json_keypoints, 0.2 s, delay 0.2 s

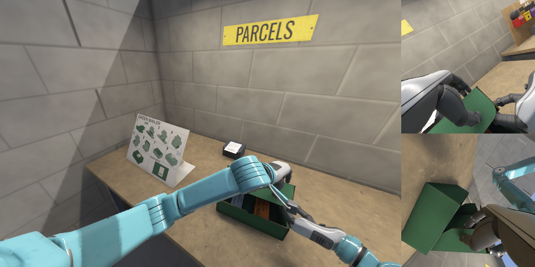R 559 -118 130, 93 33 -17, -32 94 6, 0, tips 18 39 122, 23 52 124, 5 54 124. L 554 -75 198, 27 -32 -91, -88 32 -37, 50, tips 15 -15 124, 21 -80 126, 4 -80 125. Base. Head 25 28. Camera 170 38 561, 80 37 -48, 42 -91 0
{"right": {"points": [448.0, -157.4, 150.0, 562.7, -127.2, 129.4, 556.2, -108.4, 130.7], "thumb": [17.7, 39.4, 122.4], "index": [22.9, 51.8, 124.4], "middle": [5.0, 53.5, 124.4]}, "left": {"points": [521.9, -37.4, 307.7, 523.2, -64.3, 185.7, 584.3, -86.4, 211.2], "thumb": [15.3, -15.4, 124.0], "index": [21.1, -80.0, 125.7], "middle": [3.8, -80.3, 125.4]}, "base": [0.0, 0.0, 0.000], "head": [0.433, 0.497]}

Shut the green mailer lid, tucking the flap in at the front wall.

{"right": {"points": [447.0, -157.5, 149.1, 562.5, -129.3, 128.5, 554.4, -106.0, 130.0], "thumb": [17.4, 36.9, 122.6], "index": [22.7, 55.6, 124.7], "middle": [5.0, 57.7, 124.5]}, "left": {"points": [522.1, -37.3, 307.3, 525.1, -65.0, 185.8, 584.0, -86.4, 210.9], "thumb": [15.3, -17.5, 124.1], "index": [21.1, -80.2, 125.7], "middle": [3.8, -80.4, 125.4]}, "base": [0.0, 0.1, 0.000], "head": [0.432, 0.497]}
